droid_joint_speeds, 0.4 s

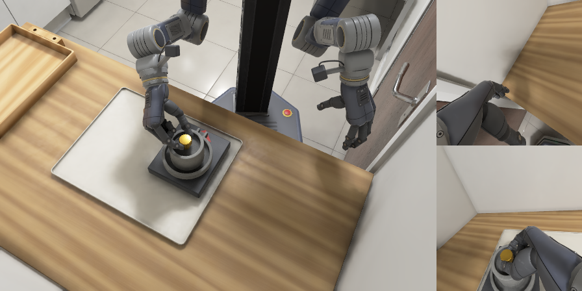R joints 40 14 -19 106 35 -70 31, 536 -242 120, 36 64 -68, 87 -49 -1, 11, tips 15 28 124, 15 65 125, 7 44 70, -10 40 62, -21 39 56. L joints -39 36 31 101 -33 -108 28, 488 121 114, -16 -18 -97, -82 -52 23, 96, tips 15 11 123, 21 -104 125, 4 -104 126, -13 -105 122, -28 -103 103. Torso joints 642. Base. Camera 965 -160 834, -50 0 -87, -1 100 1

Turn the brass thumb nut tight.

[-0.03, -0.04, -0.01, 0.04, -0.10, 0.05, 0.09, 1.00, 0.000, 0.000, 0.000, 0.000, 0.000, 0.000, 0.000, 0.000, -0.010, 0.001, 0.002, -0.009, -0.001, 0.000, -0.008, 0.00, 0.00, 0.00, 0.00, 0.00, 0.00, 0.00, 0.00, 0.000, 0.000, 0.000, 0.000, 0.000, 0.000, 0.000, 0.000, 0.000, 0.000, 0.000, 0.000, 0.000, 0.000, 0.000, 0.000, 0.000, 0.000, 0.000]
